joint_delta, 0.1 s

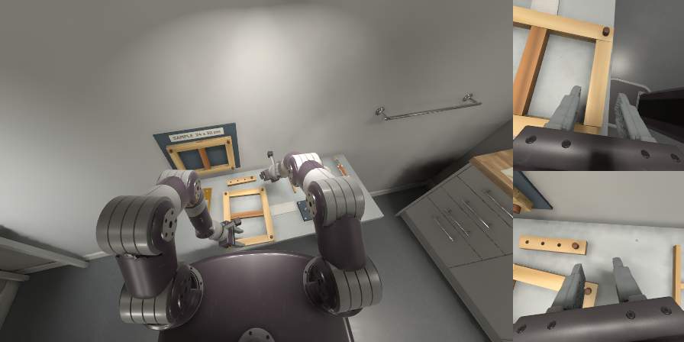R joints -6 56 51 43 -84 -11 -113, 608 -88 105, 49 24 -84, 43 -90 -1, 43. L joints -4 31 83 73 111 35 -13, 284 53 77, 5 -54 -84, -100 -9 0, 52. Torso joints 937. Base. Camera 17 -4 944, 59 -3 -80, -6 -100 0

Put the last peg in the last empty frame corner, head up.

R455647281550431514591499 L500504501497498500497500 B500500500
